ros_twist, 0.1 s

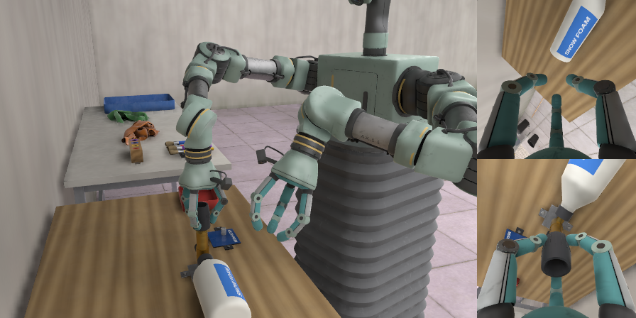R 560 -29 994, 0 0 -100, 96 -28 0, 34, tips 0 -25 145, 21 13 145, -23 13 145. L 542 221 1074, 50 0 -87, -62 -69 -36, 36, tips 0 26 147, 22 -13 147, -22 -13 147. Base. Camera 968 776 1433, -51 -80 -31, -84 54 -1

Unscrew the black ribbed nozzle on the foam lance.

right_twist: {linear: {x: 0.010, y: -0.007, z: 0.006}, angular: {x: 0.00, y: 0.01, z: 2.00}}
right_gripper: {position: 0.019}
right_thumb: {thumb_x: 0.000, thumb_y: 0.000, thumb_z: 0.000}
right_index: {index_x: 0.000, index_y: 0.000, index_z: 0.000}
right_middle: {middle_x: 0.000, middle_y: 0.000, middle_z: 0.000}
left_twist: {linear: {x: 0.000, y: 0.000, z: 0.000}, angular: {x: 0.00, y: 0.00, z: 0.00}}
left_gripper: {position: 0.036}
left_thumb: {thumb_x: 0.000, thumb_y: 0.000, thumb_z: 0.000}
left_index: {index_x: 0.000, index_y: 0.000, index_z: 0.000}
left_middle: {middle_x: 0.000, middle_y: 0.000, middle_z: 0.000}
cmd_vel: {linear: {x: 0.000, y: 0.000}, angular: {z: 0.00}}
